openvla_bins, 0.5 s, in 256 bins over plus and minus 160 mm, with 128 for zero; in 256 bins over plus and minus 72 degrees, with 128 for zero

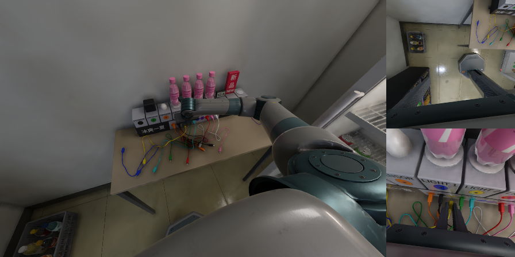R -54 -23 838, -13 29 95, 95 -23 20, 12. L -583 97 151, 8 71 70, 88 -38 28, 128. Base. Head -27 50. Camera 684, 0 -64 -76

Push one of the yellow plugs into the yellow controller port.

125 122 133 128 128 128 0 128 128 128 128 128 128 255 128 128 128 128 128
